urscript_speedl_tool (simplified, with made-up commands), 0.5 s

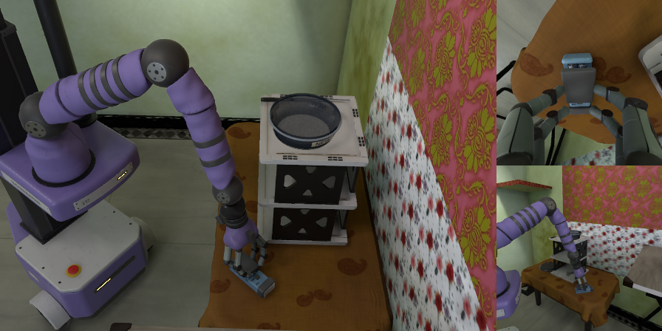R 11 1085 708, 22 95 -22, 71 0 71, 42, tips 18 -29 147, 18 29 147, -18 24 146, -18 -24 147. Camera 1146, 0 71 71, 100 -1 0

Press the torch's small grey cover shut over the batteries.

speedl(in_tool([0.009, 0.000, 0.030, -0.01, 0.11, 0.01]), a=5)
rq_move(201)
set_thumb([0.000, 0.000, 0.000])
set_index([0.000, 0.000, 0.000])
set_middle([0.000, 0.000, 0.000])
set_ring([0.000, 0.000, 0.000])
